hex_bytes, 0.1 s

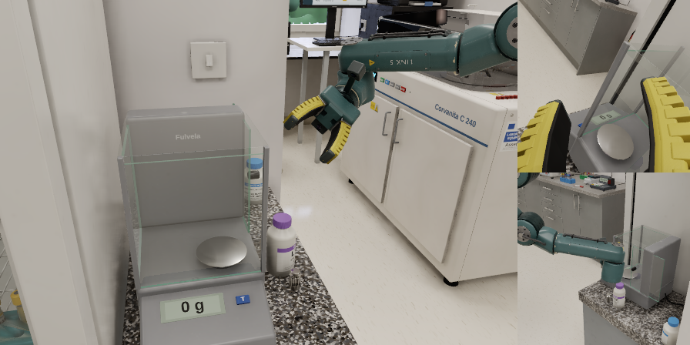R 89 242 645, -50 19 -85, -74 -60 30, 65. Camera 529, 1 43 90, 100 -2 0

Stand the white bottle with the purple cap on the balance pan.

7D07CB7BA6C68238D8543
